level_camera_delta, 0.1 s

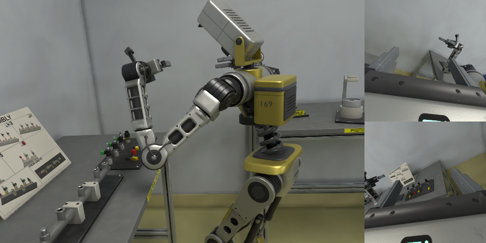R 187 124 1568, -100 7 -4, -1 34 94, 110. L -115 99 1167, 27 7 96, 92 -32 -24, 110. Base. Camera 472, -2 27 96, 100 7 0

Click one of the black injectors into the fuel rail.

R501500500500500500500 L501500500500500500500 B506500561
